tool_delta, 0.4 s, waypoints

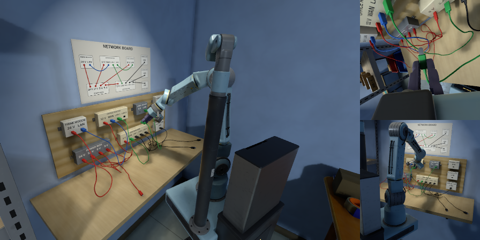R -186 352 879, -69 72 -8, 53 59 61, 13. Base. Camera 1496, 2 36 93, 100 -6 0

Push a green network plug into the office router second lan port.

R528487517542496517487 B500500500
